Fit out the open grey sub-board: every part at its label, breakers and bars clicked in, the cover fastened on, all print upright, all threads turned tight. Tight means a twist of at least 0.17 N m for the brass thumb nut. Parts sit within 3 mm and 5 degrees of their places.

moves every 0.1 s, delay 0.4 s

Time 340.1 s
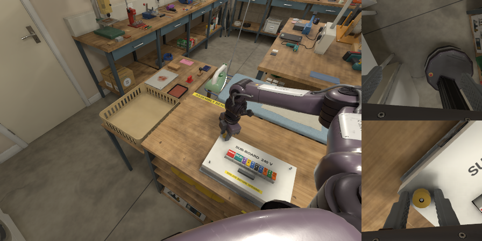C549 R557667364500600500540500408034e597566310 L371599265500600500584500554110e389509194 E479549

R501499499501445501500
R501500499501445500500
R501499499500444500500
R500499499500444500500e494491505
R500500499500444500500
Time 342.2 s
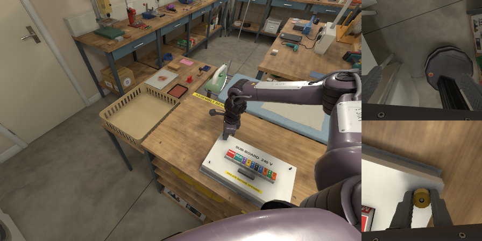C549 R557667364500600500520500598023e594557314 L371599265500600500584500554110e388509194 E479549

R500499499500555500500e499505500
R500499499500556500500
R500499499500556500500
R500499499500556500500
R501499499500556500500
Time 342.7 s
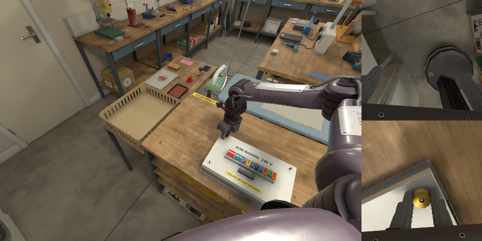C549 R557667364500600500588500548023e595560312 L372599265500600500584500554110e388509194 E479549

R501499499500555500500e499504500
R501499499500555500500
R501499499500556500500
R501499499500556500500
R501499499500555500500
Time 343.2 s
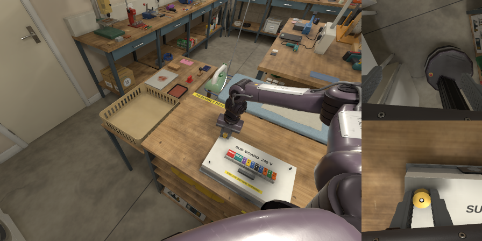C549 R556667364500600500584500446023e596564311 L372599265500600500584500554110e388509194 E479549

R501499498500555500500
R501499498500556500500e498503501
R501499498500556500500
R501499498500555500500
R501499498499556500500
